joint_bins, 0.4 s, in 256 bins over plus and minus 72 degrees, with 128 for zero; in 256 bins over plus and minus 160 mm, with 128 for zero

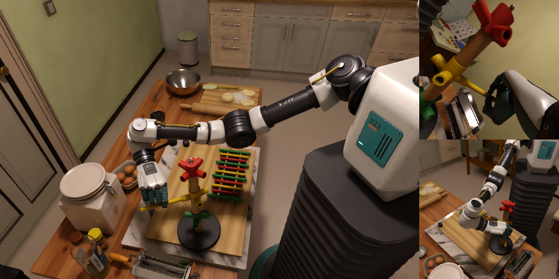R joints 49 20 53 82 -107 -90, 559 -202 1010, 8 50 -86, -12 86 49, 1, tips 18 35 106, 18 56 108, 7 45 63, -10 43 56, -22 42 51. Torso joints 432. Base. Camera 573 282 1712, -24 -69 -69, -93 36 -3

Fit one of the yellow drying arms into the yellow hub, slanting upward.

120 129 146 126 131 134 0 129 137 122 130 120 122 128 128 129 128 128 129 128 128 128 128 128 128 128
